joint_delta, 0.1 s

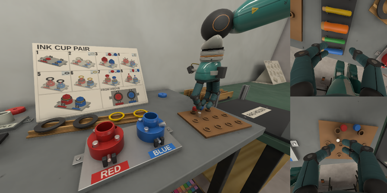R joints 86 89 -83 118 -90 76 -43, 402 -353 62, 1 -8 -100, 3 -100 8, 17, tips 0 -17 145, 12 17 147, -12 16 147. L joints 84 78 -65 121 -85 89 -10, 396 248 114, -1 2 -100, 29 -96 -2, 53, tips 0 36 146, 12 -35 146, -12 -35 146. Torso joints 468. Base. Head -23 20. Camera 193 -37 208, 86 -37 -34, -40 -92 0

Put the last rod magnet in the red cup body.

R498498499500497498500499t500500500i500500500m500500500 L500500500500500500500499t500501500i500499500m500500500 B500500500 E501500
